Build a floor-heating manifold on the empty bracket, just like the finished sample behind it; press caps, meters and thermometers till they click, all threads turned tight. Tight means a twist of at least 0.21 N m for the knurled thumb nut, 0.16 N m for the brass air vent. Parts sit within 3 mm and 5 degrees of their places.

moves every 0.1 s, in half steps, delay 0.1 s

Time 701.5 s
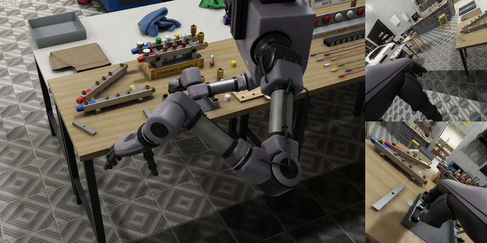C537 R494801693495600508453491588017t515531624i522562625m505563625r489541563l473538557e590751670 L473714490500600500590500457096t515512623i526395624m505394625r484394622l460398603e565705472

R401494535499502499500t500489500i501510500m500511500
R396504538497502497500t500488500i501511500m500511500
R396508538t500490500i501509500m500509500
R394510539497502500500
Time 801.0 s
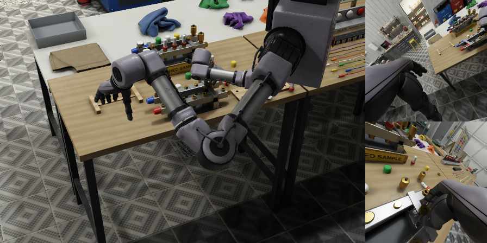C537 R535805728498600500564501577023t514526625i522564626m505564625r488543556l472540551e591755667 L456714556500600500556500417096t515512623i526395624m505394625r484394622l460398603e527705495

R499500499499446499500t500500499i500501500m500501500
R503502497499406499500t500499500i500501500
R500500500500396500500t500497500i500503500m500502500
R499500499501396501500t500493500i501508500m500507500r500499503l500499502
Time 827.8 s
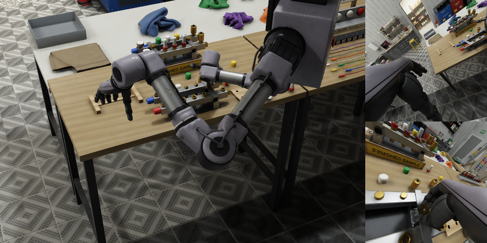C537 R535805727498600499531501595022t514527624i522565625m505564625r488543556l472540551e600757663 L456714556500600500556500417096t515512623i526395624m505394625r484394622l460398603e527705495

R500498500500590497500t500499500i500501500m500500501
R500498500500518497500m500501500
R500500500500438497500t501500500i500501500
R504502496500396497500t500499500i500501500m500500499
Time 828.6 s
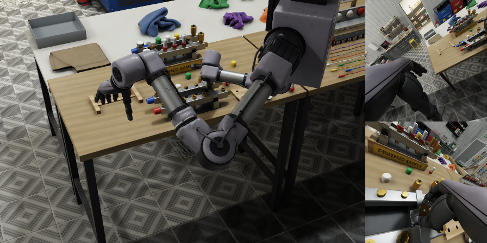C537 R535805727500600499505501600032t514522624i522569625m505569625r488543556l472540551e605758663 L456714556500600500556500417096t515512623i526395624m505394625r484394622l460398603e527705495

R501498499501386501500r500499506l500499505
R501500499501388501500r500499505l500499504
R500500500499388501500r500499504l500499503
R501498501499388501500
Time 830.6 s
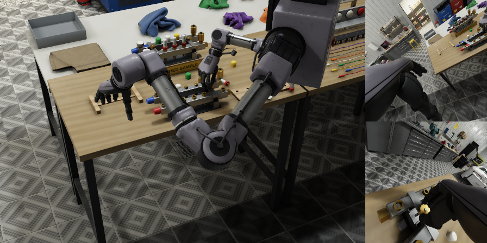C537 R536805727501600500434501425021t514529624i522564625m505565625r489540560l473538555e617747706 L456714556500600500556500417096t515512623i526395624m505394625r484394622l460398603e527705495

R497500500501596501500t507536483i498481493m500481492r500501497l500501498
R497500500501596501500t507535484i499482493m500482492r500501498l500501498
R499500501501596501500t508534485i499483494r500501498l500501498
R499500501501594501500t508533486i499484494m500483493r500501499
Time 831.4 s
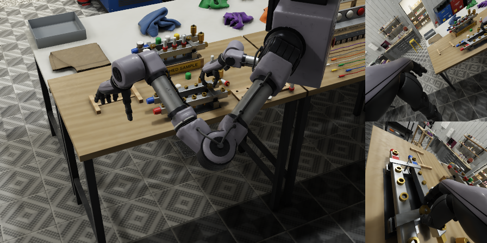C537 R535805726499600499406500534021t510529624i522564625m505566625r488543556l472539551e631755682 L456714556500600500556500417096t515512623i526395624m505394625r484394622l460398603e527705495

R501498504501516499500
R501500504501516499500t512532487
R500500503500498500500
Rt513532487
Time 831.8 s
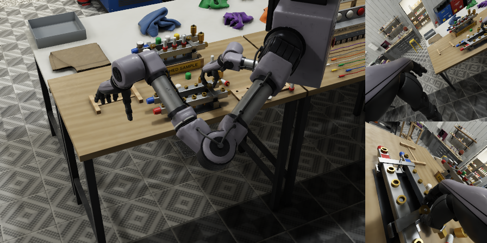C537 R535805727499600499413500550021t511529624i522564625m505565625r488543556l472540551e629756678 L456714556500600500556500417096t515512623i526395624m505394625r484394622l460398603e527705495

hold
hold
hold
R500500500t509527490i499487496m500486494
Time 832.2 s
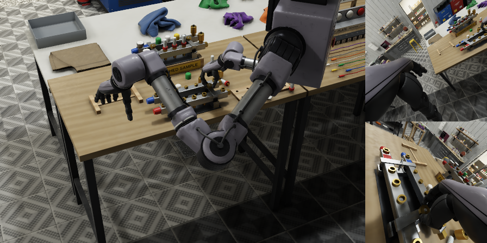C537 R535805727499600499411500546022t513528624i522564625m505565625r488543556l472540551e629755679 L456714556500600500556500417096t515512623i526395624m505394625r484394622l460398603e527705495

Rt504512497i499495499m500494498
Rt500499500i500501500m500500501
Rm500501500
Rt501500500i500501500
Rt501500500m500501499
R500498500t501499500i500502500m500502500
R501490501500502500500t501494500i501506500m500506500r500499502l500499502
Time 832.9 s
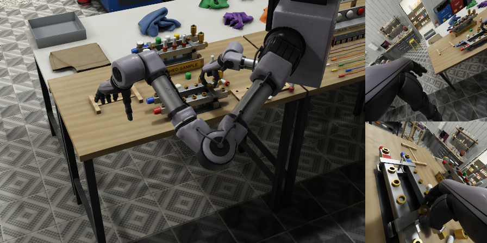C537 R535805727499600499412500547027t512525624i522566626m505567626r488543556l472540551e629755679 L456714556500600500556500417096t515512623i526395624m505394625r484394622l460398603e527705495

R504476504t502492500i501510500m500508500r500499505l500499504
R511466511500506500500t502500500i500502500m500500499r500497506l500499504
R524466529500516500500t501500500i500501500m500501500r500498506l500499505
R541474549500526500500t501498500i500503500m500503500r500499505l500499504
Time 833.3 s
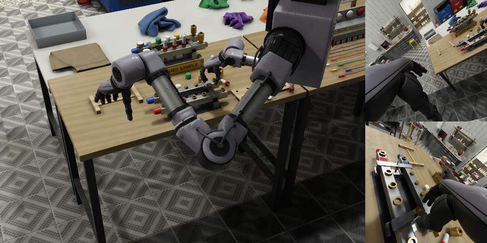C537 R537800728499600499413500550037t514521625i523573626m505572625r489540561l473539555e631755681 L456714556500600500556500417096t515512623i526395624m505394625r484394622l460398603e527705495

R559490566500534500500t500495500m500506500l500499504
R569506576501538499500m500504500
R573516580501542499500r500500501
R574520581500544500500
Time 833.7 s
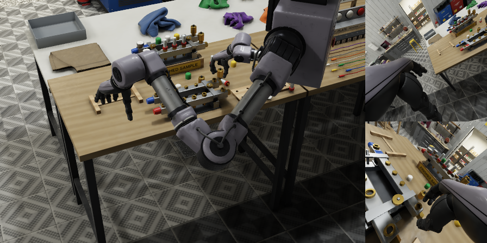C537 R550799743499600500429500570045t515517625i523577626m505577625r489540565l473538559e641749691 L456714556500600500556500417096t515512623i526395624m505394625r484394622l460398603e527705495

R573522580500542500500
R571524581501542499500
R571524581501544499500
R573524580501544499500
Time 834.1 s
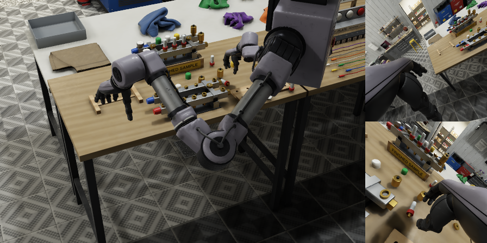C537 R563803758499600499451500587046t515517625i523577626m505577625r489540566l473538559e649740702 L456714556500600500556500417096t515512623i526395624m505394625r484394622l460398603e527705495

R573524580501542499500
R571524581500542500500
R571524581500542500500
R570522580501542499500
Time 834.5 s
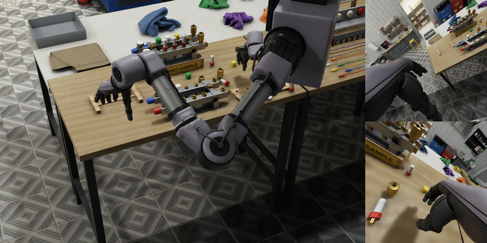C537 R581809777499600499484501599046t515517625i523577626m505577625r489540566l473538559e651735709 L456714556500600500556500417096t515512623i526395624m505394625r484394622l460398603e527705495

R573524580501544499500
R571524579501542499500
R566522573501538499500
R554520562501534499500
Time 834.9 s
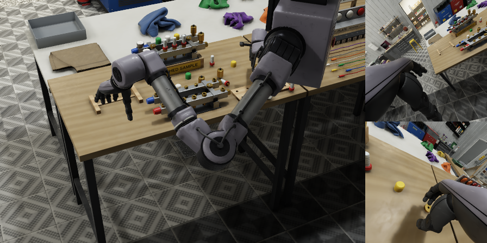C537 R594813792499600499511501599046t515517625i523577626m505577625r489540566l473538559e647733714 L456714556500600500556500417096t515512623i526395624m505394625r484394622l460398603e527705495

R536516541501522499500
R519512521501512499500
R507506507
hold
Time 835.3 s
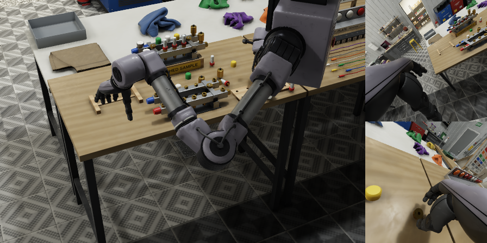C537 R603816802500600500528500596046t515517625i523577626m505577625r489540566l473538559e640735716 L456714556500600500556500417096t515512623i526395624m505394625r484394622l460398603e527705495

R500500500499500499500
hold
R500500500500500500500
hold
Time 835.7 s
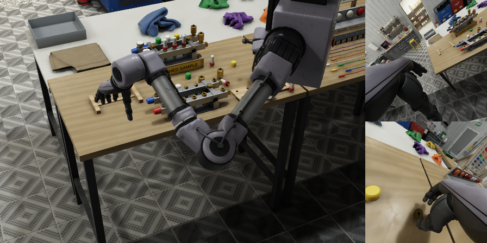C537 R603816802500600500529500596046t515517625i523577626m505577625r489540566l473538559e639735717 L456714556500600500556500417096t515512623i526395624m505394625r484394622l460398603e527705495

hold
R499504499
R499510499500498500500t500503500i500497500m500498500
R497522497500496500500t500502500i500498500m500499500
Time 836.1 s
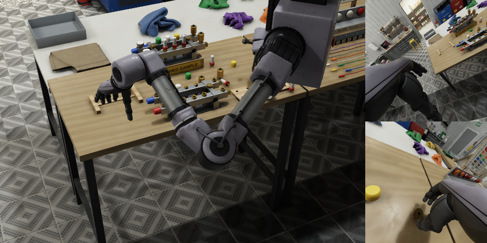C537 R603817802500600500529500596045t515517625i523577626m505577625r489540566l473538559e639735716 L456714556500600500556500417096t515512623i526395624m505394625r484394622l460398603e527705495

R497528497500496500500t501508499i500496499m500496499r500500499l500500499
R499528499t500501500i500498500m500498500r500500501l500500501
R500524500t500502500i500497500r500501500l500500501
R500516500t500508498i500495499m500496499r500500498l500500499
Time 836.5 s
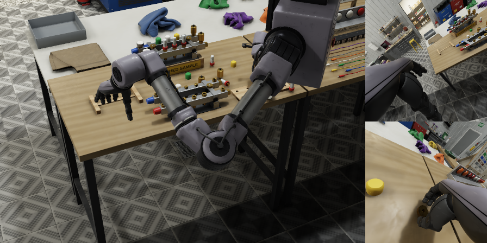C537 R602823802500600499527501596037t515521624i523573625m505574625r489540566l473538559e635738715 L456714556500600500556500417096t515512623i526395624m505394625r484394622l460398603e527705495

R500508500t500502500i500498500m500497500r500499500l500500499
R500504500t500503500i500496500m500496500r500500501
Rt500501501m500496501l500500501
Rt500503500i500495500m500496500
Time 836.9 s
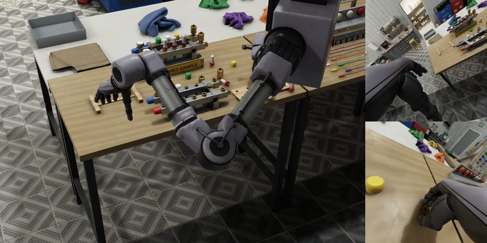C537 R602824802500600500527500596029t515525624i522569625m505570625r489540566l473538559e633739714 L456714556500600500556500417096t515512623i526395624m505394625r484394622l460398603e527705495

Rt500503500i500496500m500495500
Rt500499500i500501500m500495500
Rt501500500i500499500m500499500
Rt501509498i500495499m500497498r500500499l500500499
Rt501518496i499491498m500494497r500500497l500500497
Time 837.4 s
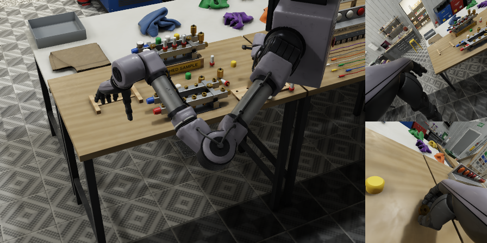C537 R602824802500600500527500596027t515525624i522567625m505566626r489540566l473538560e633739714 L456714556500600500556500417096t515512623i526395624m505394625r484394622l460398603e527705495

Rt501516496
R500496500t501515496i499492498m500493498r500500497l500500498
R500490500t501515496i499491498r500500497l500500498
R500476500r500500497l500500498
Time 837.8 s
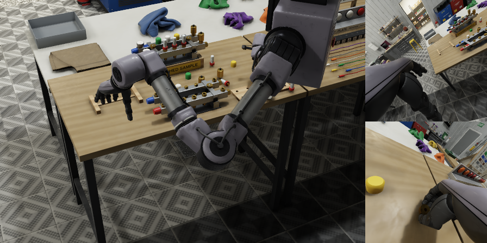C537 R602824802500600500527500596023t515528624i522565625m505566625r489540563l473538557e633739714 L456714556500600500556500417096t515512623i526395624m505394625r484394622l460398603e527705495

R499460501t502516496m500492497r500500497l500500498
R500444503i499491497r500501497l500500498
R501436501t503518495m500491497l500501498
R500436500t503519494i499490497m500491496r500501497l500501498
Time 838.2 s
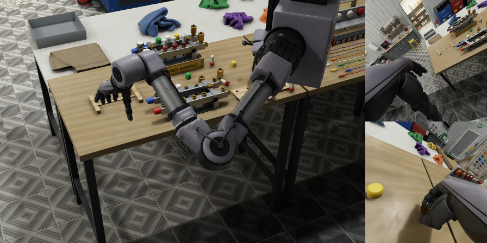C537 R602816802500600500527500596023t514528624i522565626m505566625r488541559l473538554e640735716 L456714556500600500556500417096t515512623i526395624m505394625r484394622l460398603e527705495

R500444500t503521493i499489497m500490496l500501498
R500460500r500501498
R500478500r500501499l500501499
R499490499
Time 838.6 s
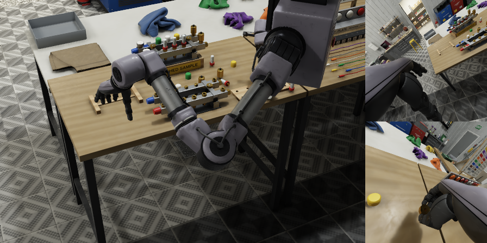C537 R602806802500600500527500596022t515528624i522565625m505565625r488542556l473539552e648726721 L456714556500600500556500417096t515512623i526395624m505394625r484394622l460398603e527705495

hold
hold
hold
B501501505
B505504518
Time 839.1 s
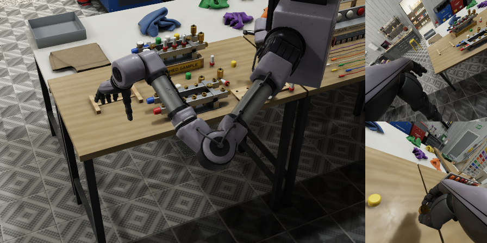C537 R602804802500600500527500596022t515528624i522565626m505565625r488543556l472540551e649724722 L456714556500600500556500417096t515512623i526395624m505394625r484394622l460398603e527705495

B510507536
B514510551
B516513561
B516513561
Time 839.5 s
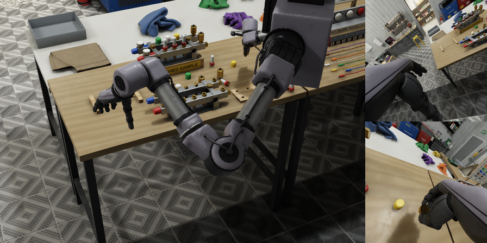C537 R580804800500600500518500598022t515528624i522565626m505565625r488543556l472540551e634724725 L458714542500600500564500423096t515512623i526395624m505394625r484394622l460398603e533705487

B514511554
B511508539
B506504521
hold
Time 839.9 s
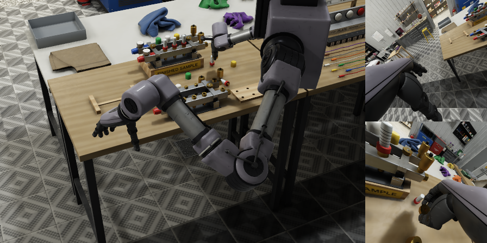C537 R543804791500600500502500600022t515528624i522565626m505565625r488543556l472540551e608724725 L462714517500600501575500434096t515512623i526395624m505394625r484394622l460398603e546705475

hold
hold
hold
hold
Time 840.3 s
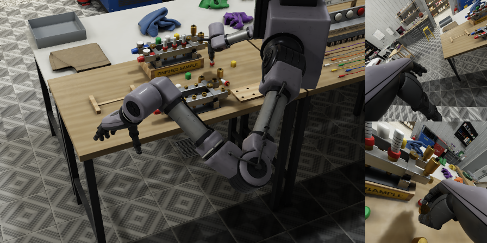C537 R540804790500600500501500600022t515528624i522565626m505565625r488543556l472540551e606724725 L463714515500600500576500435096t515512623i526395624m505394625r484394622l460398603e547705474

hold
R496498493500494500500
R489498480500486500500
R476496459500472500500
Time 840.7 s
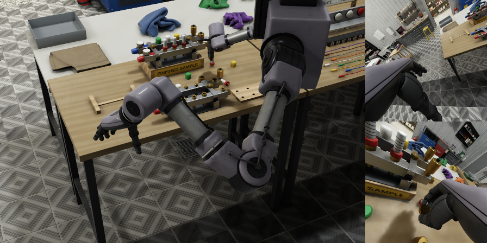C537 R540803789500600500498500600022t515528624i522565626m505565625r488543556l472540551e606724725 L463714515500600500576500435096t515512623i526395624m505394625r484394622l460398603e547705474

R461494437500458500500
R451492418500444500500t501520494
R447492411500438500500
R447492409499438501500
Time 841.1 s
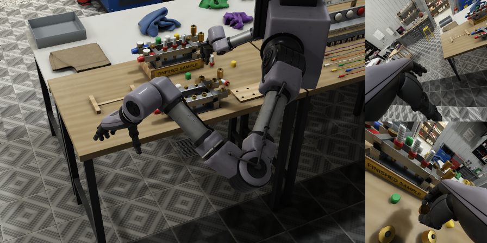C537 R531802775501600501465500594022t515528624i522565626m505565625r488543556l472540551e611723725 L463714515500600500576500435096t515512623i526395624m505394625r484394622l460398603e547705474

R445490407499436501500
R444490406499434499500
R443490407499434499500
R441492409499436501500
